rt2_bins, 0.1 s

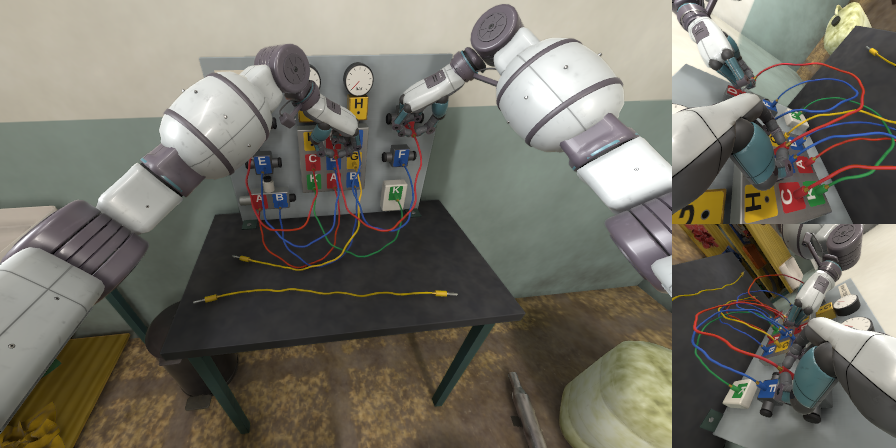R 944 -231 306, 39 2 -92, -3 100 0, 0, tips 24 43 133, 27 70 136, 9 56 79. L 930 -33 257, 39 5 -92, -11 99 0, 0, tips 24 -43 133, 27 -71 136, 9 -56 78. Base. Head -3 38. Camera 255 -4 556, 79 -3 -62, -4 -100 0

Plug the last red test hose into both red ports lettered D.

0 130 129 128 128 128 128 254 128 128 128 128 128 128 128 128 128 130 128 129 127 126 129 254 128 128 128 128 128 128 128 128 128 128 128 128 128 128
